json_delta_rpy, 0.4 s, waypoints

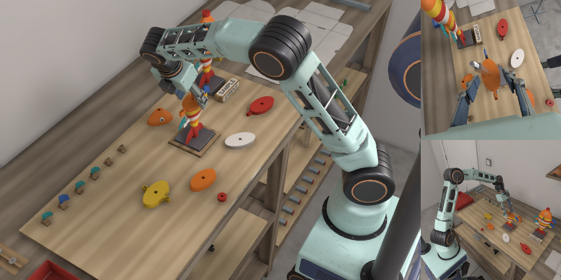R 554 -108 185, 0 -47 -88, -100 2 -1, 65. Base. Camera -76 821 1121, 37 -61 -70, -85 -52 0

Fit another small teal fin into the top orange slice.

{"arm": {"position": {"x": 21.2, "y": 71.7, "z": 25.8}, "rotation": {"roll": 5.9, "pitch": 0.0, "yaw": 0.0}, "grip": 0.18}, "base": {"forward": -0.2, "left": 0.1, "turn_left": 0.0}}
